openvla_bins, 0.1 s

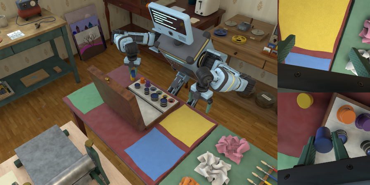R -40 -143 1648, 4 74 67, 97 13 -20, 31. L 338 70 1276, 4 74 67, 65 49 -58, 110. Base. Camera 1126, -4 -74 -67

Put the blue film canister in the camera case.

143 134 121 128 125 126 62 128 128 128 128 128 128 255 128 128 128
